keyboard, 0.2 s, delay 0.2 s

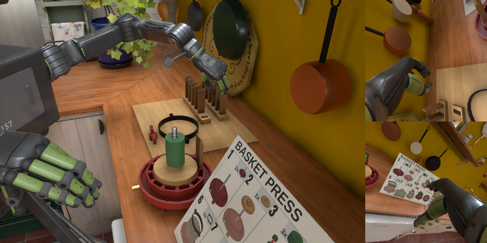R -177 279 270, 33 94 1, 94 -33 2, 96, tips 15 -12 123, 21 106 124, 4 106 125, -13 107 122, -28 104 102. L 115 394 860, 26 93 25, -77 5 64, 21, tips 16 -29 124, 24 -65 125, 7 -65 125, -10 -40 66, -21 -39 59. Base. Camera 1502, 0 51 86, 100 1 0

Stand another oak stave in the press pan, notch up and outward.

L> d13 f7 w41 i1 e10 l1
